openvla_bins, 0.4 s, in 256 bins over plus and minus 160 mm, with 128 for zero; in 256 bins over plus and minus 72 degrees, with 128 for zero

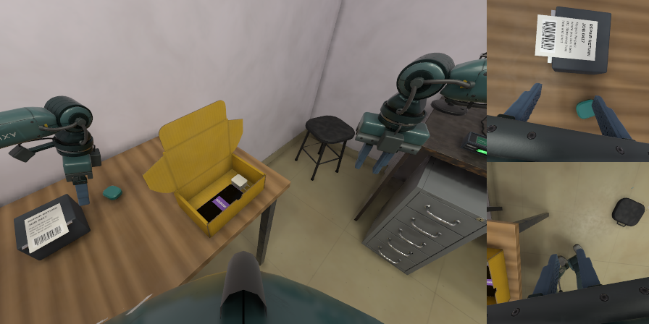R 298 8 467, 0 71 70, 91 29 -30, 28. L -422 71 513, -28 82 50, -58 -56 59, 79. Base. Head 0 44. Camera 532, 0 -72 -69

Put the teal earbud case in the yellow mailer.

128 128 128 128 128 128 65 126 105 184 127 98 101 191 128 128 128 128 128
